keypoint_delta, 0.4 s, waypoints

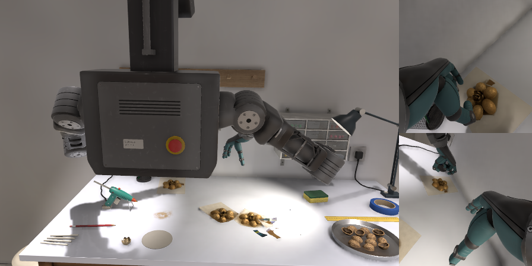R 164 450 1243, 0 100 1, -61 -1 79, 96, tips 15 -12 123, 21 106 124, 4 106 125, -13 107 122. L -141 566 1361, 0 100 -1, -25 -1 -97, 26, tips 16 -19 107, 16 -76 108, 6 -44 74, -10 -40 66. Base. Camera 1395, 0 25 97, 100 -2 0

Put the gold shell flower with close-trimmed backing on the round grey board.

R500500500500500500500500500t500500500 L506563516501501505498501497t500500500i500500500m500500500r500500500
